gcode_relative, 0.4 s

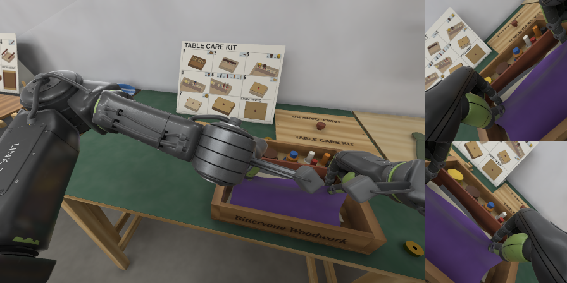R 400 -178 89, 18 4 -98, 96 21 18, 0, tips 16 45 125, 16 58 126, 6 45 63, -10 43 56, -22 42 51. L 401 -5 91, 18 -5 -98, -96 22 -19, 0, tips 16 -38 123, 17 -52 124, 7 -46 62, -10 -43 56, -22 -42 51. Base. Camera 105 18 414, 76 18 -63, 22 -97 0

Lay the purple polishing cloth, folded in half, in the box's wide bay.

T1 G91 G1 X19.8 Y-0.3 Z-14.5 A-0.3 B-3.9 C0.0 S0.1
T2 G91 G1 X18.7 Y-0.1 Z-15.0 A0.2 B-3.8 C0.0 S0.0
